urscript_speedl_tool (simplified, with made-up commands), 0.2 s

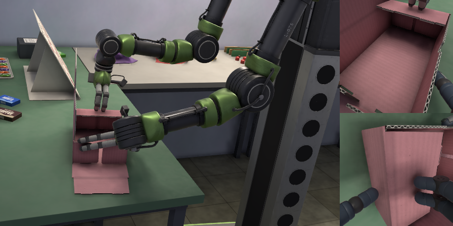R -166 581 1322, 3 82 -57, 21 -56 -80, 45, tips 0 -32 129, 12 30 131, -12 31 130. L -100 595 1163, -52 54 66, 81 4 59, 126, tips 0 59 146, 12 -106 125, -12 -103 128. Base. Camera 650, 5 38 92, 99 -13 0

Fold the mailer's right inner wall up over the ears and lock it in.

right: speedl(in_tool([-0.005, -0.011, 0.033, 1.05, -0.26, -0.14]), a=5)
right: rq_move(161)
right: set_thumb([0.000, 0.000, 0.000])
right: set_index([0.000, 0.000, 0.000])
right: set_middle([0.000, 0.000, 0.000])
left: speedl(in_tool([0.000, 0.000, 0.000, 0.00, 0.00, 0.00]), a=5)
left: rq_move(0)
left: set_thumb([0.000, 0.000, 0.000])
left: set_index([0.000, 0.000, 0.000])
left: set_middle([0.000, 0.000, 0.000])
set_base([0.000, 0.000, 0.00])
